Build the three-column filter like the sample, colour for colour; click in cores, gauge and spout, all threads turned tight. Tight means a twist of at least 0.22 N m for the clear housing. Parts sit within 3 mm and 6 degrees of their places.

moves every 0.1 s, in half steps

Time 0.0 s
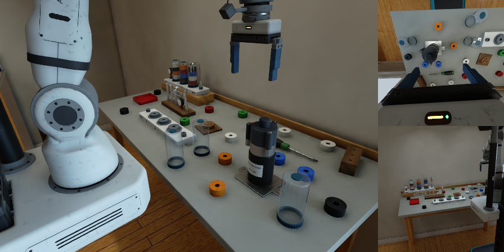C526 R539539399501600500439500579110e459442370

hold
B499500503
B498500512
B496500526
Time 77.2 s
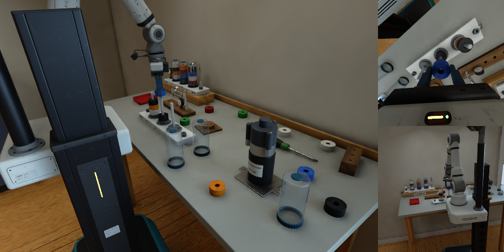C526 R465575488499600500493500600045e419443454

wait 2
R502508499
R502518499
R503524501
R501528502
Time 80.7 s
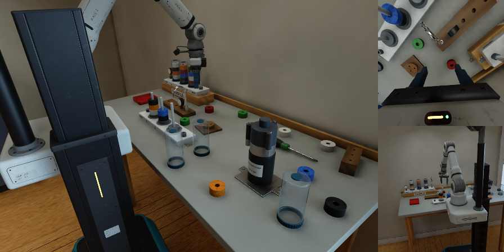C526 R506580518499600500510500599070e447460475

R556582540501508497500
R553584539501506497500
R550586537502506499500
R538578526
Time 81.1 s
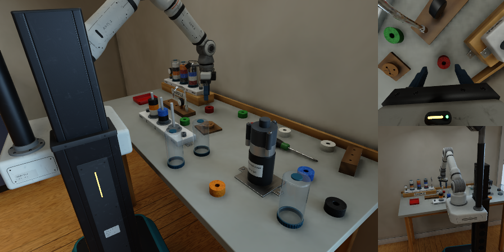C526 R517598526499600500515500599070e460476484

R522564514499502498500
R507542506
R502524504
R500510500
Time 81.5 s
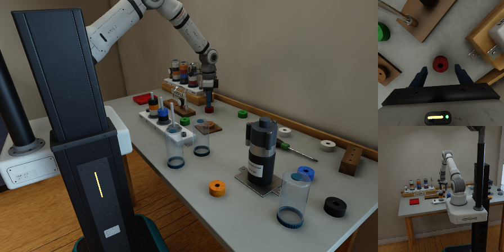C526 R519606527500600500516500599070e464484487

hold
hold
hold
hold
hold
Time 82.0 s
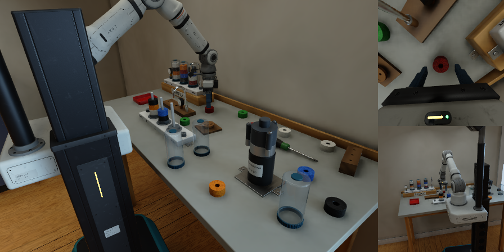C526 R519606527500600500516500599070e464484487

R500514500
R500530500
R500536500
R498530501
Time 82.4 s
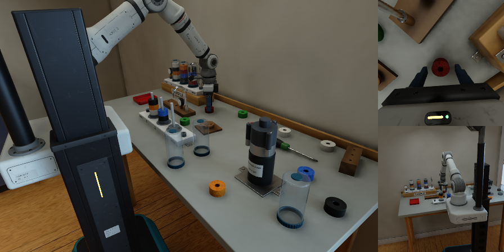C526 R519612527500600500516500599070e466487489

R497516499
hold
R500500500
R500500500501500502470
hold
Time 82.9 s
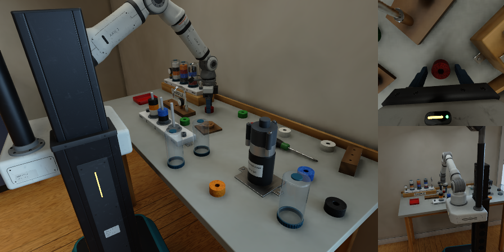C526 R518613527500600500516500599067e466488489

hold
hold
hold
hold
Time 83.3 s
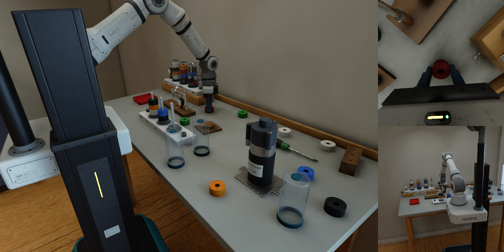C526 R519613527499600500516500599045e467488489

hold
hold
R500464500
R499430498
R489404490
